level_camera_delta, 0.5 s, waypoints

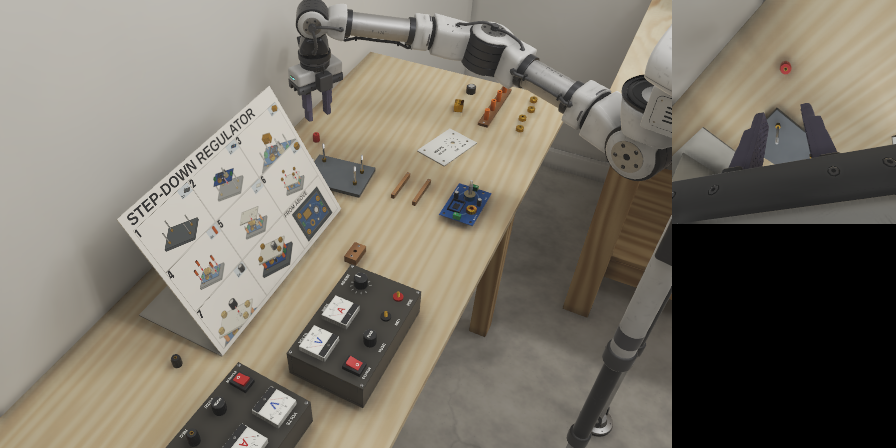R -71 824 1219, -1 100 0, 84 1 54, 37. Base. Camera 930, -3 70 72, 100 4 0

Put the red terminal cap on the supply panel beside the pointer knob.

R490554532502474501500 B500500500
